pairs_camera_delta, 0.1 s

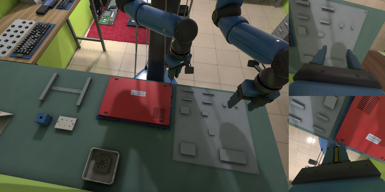R 128 -93 676, -1 51 86, -89 38 -24, 18. L 359 35 566, -1 52 85, 99 14 -7, 63. Base. Camera 633, 2 -52 -86

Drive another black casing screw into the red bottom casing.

R: position x=+0 y=+1 z=+1 rotation rx=+0.0 ry=+0.0 rz=+0.0 grip=-17 | L: position x=+0 y=+0 z=+0 | base forward=+0 left=+0 turn_left=+0.0
